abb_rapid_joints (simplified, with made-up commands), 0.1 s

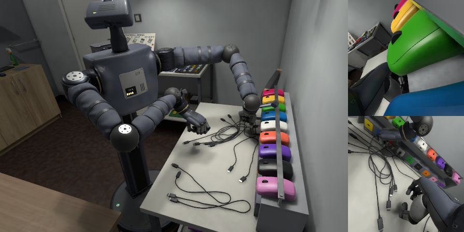R joints 71 -1 -94 112 -145 89 -97, 362 156 81, 0 0 -100, 87 49 0, 12, tips 17 27 106, 18 66 108, 6 43 74, -10 40 66, -21 39 59. L joints 92 56 -119 92 -100 96 -8, 461 439 24, 9 3 -100, 69 -73 4, 0, tips 17 -38 107, 22 -50 108, 6 -45 62, -10 -43 55, -22 -42 51. Torso joints 688. Base. Camera 947 -409 672, -69 51 -51, 63 77 -8
T_ROB_R: MoveAbsJ [71.4,-0.6,-93.8,112.4,-145.3,89.1,-97.3], v10, fine, tool0;
T_ROB_R: g_MoveTo 12.4;
T_ROB_R: Set_thumb [17.1,27.4,106.2];
T_ROB_R: Set_index [17.7,66.3,108.2];
T_ROB_R: Set_middle [6.0,43.4,74.3];
T_ROB_R: Set_ring [-10.1,40.3,66.2];
T_ROB_R: Set_little [-21.0,38.8,59.3];
T_ROB_L: MoveAbsJ [92.0,56.0,-119.4,91.5,-99.8,95.8,-7.7], v10, fine, tool0;
T_ROB_L: g_MoveTo 0.0;
T_ROB_L: Set_thumb [16.8,-38.1,106.5];
T_ROB_L: Set_index [21.8,-50.4,107.8];
T_ROB_L: Set_middle [6.4,-44.7,62.2];
T_ROB_L: Set_ring [-10.5,-42.8,55.5];
T_ROB_L: Set_little [-22.3,-41.8,50.6];
Set_torso [687.9];
Set_base [0.0,0.0,0.0];

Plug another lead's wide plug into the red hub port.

T_ROB_R: g_MoveTo 12.1;
T_ROB_R: Set_index [17.6,66.3,108.2];
T_ROB_R: Set_middle [6.0,43.4,74.5];
T_ROB_R: Set_ring [-10.2,40.4,66.8];
T_ROB_R: Set_little [-20.7,38.8,59.4];
T_ROB_L: MoveAbsJ [91.9,55.9,-119.5,91.5,-100.2,95.8,-7.5], v10, fine, tool0;
T_ROB_L: g_MoveTo 0.1;
T_ROB_L: Set_thumb [18.3,-47.1,101.5];
T_ROB_L: Set_index [20.5,-42.6,102.0];
T_ROB_L: Set_middle [6.4,-44.8,62.1];
T_ROB_L: Set_ring [-10.7,-43.0,55.3];
T_ROB_L: Set_little [-22.0,-41.8,50.5];
